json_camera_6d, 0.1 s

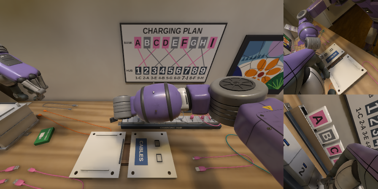R 38 104 522, 54 64 54, 3 -66 75, 0, tips 14 38 125, 16 56 126, 6 45 63, -10 43 56. L -341 19 319, 0 84 54, -99 -8 13, 15, tips 17 -26 106, 17 -68 108, 6 -43 74, -10 -40 66. Base. Head 0 33. Camera 441, 0 -84 -54
{"right": {"position": [0.038, 0.104, 0.522], "rotation": [-0.840, 0.386, 0.380, 0.035, -0.661, 0.749], "gripper": 0.000, "thumb": [0.014, 0.038, 0.125], "index": [0.016, 0.056, 0.126], "middle": [0.006, 0.045, 0.063], "ring": [-0.010, 0.043, 0.056]}, "left": {"position": [-0.341, 0.019, 0.319], "rotation": [-0.154, 0.532, -0.832, -0.988, -0.083, 0.129], "gripper": 0.015, "thumb": [0.017, -0.026, 0.106], "index": [0.017, -0.068, 0.108], "middle": [0.006, -0.043, 0.074], "ring": [-0.010, -0.040, 0.066]}, "base": [0.000, 0.000, 0.000], "head": [-0.001, 0.571]}

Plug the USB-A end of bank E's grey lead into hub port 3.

{"right": {"position": [0.037, 0.106, 0.523], "rotation": [-0.856, 0.365, 0.366, 0.039, -0.660, 0.750], "gripper": 0.000, "thumb": [0.016, 0.051, 0.120], "index": [0.018, 0.043, 0.122], "middle": [0.006, 0.045, 0.064], "ring": [-0.010, 0.042, 0.056]}, "left": {"position": [-0.341, 0.019, 0.319], "rotation": [-0.154, 0.532, -0.832, -0.988, -0.083, 0.129], "gripper": 0.015, "thumb": [0.017, -0.026, 0.106], "index": [0.017, -0.068, 0.107], "middle": [0.006, -0.043, 0.074], "ring": [-0.010, -0.040, 0.066]}, "base": [0.000, 0.000, 0.000], "head": [-0.001, 0.571]}
